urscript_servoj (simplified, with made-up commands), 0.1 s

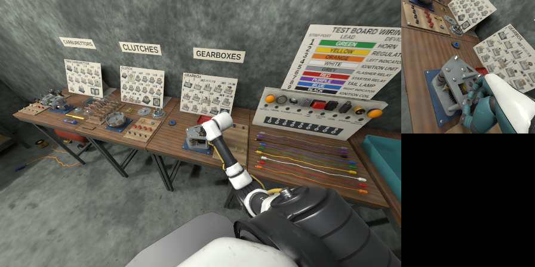R joints 14 18 107 13 -84 10, 502 -326 117, 0 0 -100, 100 -10 0, 5, tips 18 32 106, 18 60 108, 7 43 68, -10 40 61, -21 39 55. Torso joints 434. Base. Head -29 46. Camera 63 -43 688, 61 -33 -72, -48 -88 0
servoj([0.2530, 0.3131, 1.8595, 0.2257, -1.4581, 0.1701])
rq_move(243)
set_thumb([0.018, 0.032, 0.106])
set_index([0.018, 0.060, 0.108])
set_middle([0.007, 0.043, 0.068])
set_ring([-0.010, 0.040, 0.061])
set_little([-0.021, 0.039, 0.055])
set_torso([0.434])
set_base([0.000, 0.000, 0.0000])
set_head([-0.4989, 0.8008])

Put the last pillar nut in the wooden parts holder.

servoj([0.2552, 0.3829, 1.8571, 0.3947, -1.4415, 0.0397])
rq_move(255)
set_thumb([0.019, 0.040, 0.102])
set_index([0.020, 0.049, 0.103])
set_middle([0.007, 0.043, 0.066])
set_ring([-0.010, 0.041, 0.058])
set_little([-0.021, 0.039, 0.054])
set_base([0.000, 0.000, 0.0003])
